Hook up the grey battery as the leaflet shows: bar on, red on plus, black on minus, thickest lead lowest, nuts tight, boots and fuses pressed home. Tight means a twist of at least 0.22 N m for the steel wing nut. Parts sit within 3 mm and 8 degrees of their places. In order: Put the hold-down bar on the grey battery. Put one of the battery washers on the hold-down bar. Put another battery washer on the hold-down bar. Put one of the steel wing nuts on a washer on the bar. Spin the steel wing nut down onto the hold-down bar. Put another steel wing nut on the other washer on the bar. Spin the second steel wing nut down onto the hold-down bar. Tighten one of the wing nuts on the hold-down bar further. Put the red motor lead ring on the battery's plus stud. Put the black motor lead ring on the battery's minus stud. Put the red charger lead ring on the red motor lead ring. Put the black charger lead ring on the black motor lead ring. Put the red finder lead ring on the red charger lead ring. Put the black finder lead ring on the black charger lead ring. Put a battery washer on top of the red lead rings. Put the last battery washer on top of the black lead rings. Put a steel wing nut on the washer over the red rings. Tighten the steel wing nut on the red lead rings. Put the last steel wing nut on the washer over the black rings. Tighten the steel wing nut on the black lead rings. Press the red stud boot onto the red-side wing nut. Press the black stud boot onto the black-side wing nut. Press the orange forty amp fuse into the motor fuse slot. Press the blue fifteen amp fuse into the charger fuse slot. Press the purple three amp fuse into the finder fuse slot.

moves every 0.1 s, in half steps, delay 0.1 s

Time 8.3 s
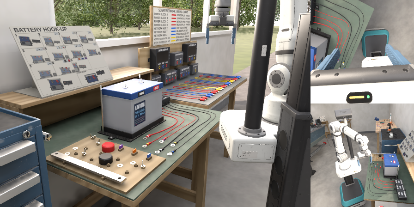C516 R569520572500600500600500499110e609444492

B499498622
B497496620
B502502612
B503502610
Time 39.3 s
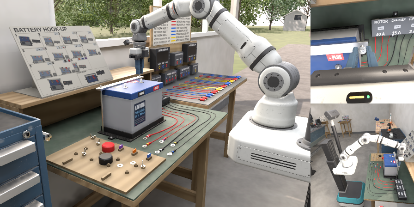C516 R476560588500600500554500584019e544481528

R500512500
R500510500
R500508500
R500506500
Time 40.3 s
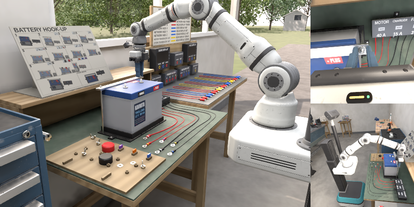C516 R476563588500600500554500584019e544482528

hold
hold
hold
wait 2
R500478498
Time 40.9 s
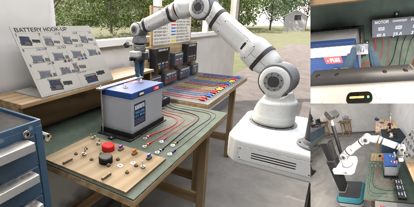C516 R476563588500600500554500584028e544482528

R500454498
R500440500500498500500
R498440498500496500520
R491450478500494500500
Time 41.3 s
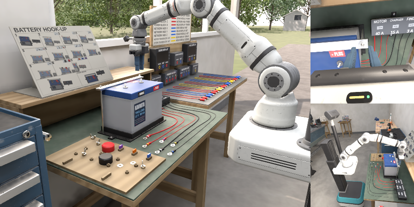C516 R476552588500600500553500585028e545479527

R480464449500490500500
R465478413500490500500
R451488386500490500500
R448492370500490500500
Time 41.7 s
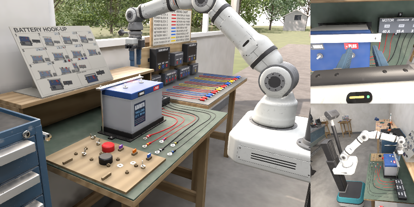C516 R469547571500600500547500588048e544474518

R448496368500490500500
R446498370500490500500
R446502368498490500500
R446510368498490500500
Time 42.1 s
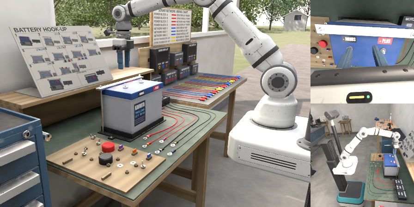C516 R459546546500600501541500591048e541471507

R448520372500488500500
R450542378500486502500
R453564387498486502500
R461588403498488500500
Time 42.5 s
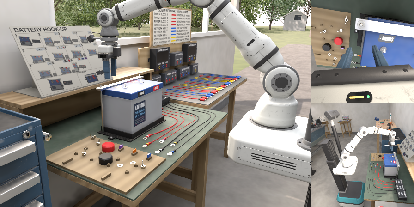C516 R446555516500600500531500595048e534473493

R466606419500488500500
R472620433500488500500
R478624445498488502500
R481624455498488502500
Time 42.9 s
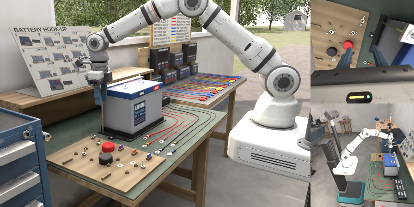C516 R440576502500600500523500597048e526480489

R485616462500490500500
R489598472500494500500
R494576484500496502500
R498552494
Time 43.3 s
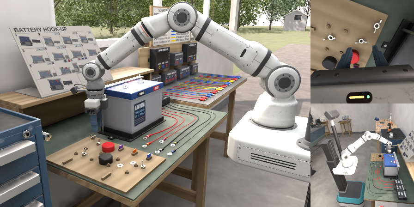C516 R437601495500600500517500599048e516494485

R500534498
hold
R502504500
hold
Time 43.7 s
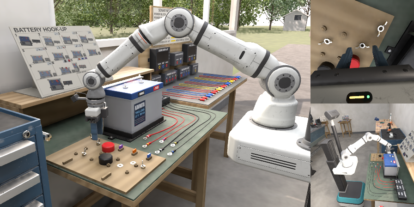C516 R437606494499600500517500599048e515496485

R500500500
R500500500
R500512500
R500526500
R500528500
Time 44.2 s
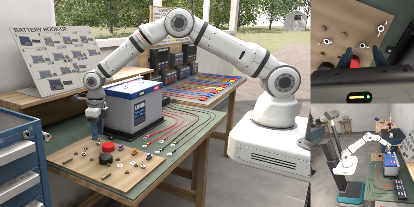C516 R437608494499600500517500599048e514498485

R500518500
R502508500
hold
hold
